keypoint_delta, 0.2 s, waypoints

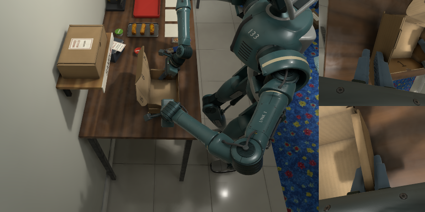R -7 1053 858, -54 84 -2, 2 4 100, 9. L 6 956 566, -12 88 47, 1 -47 88, 10. Base. Camera 1078, -1 84 54, 100 2 0

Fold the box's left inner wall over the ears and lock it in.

R501501496497500509497498499 L501500529499501501499506484 B500500500
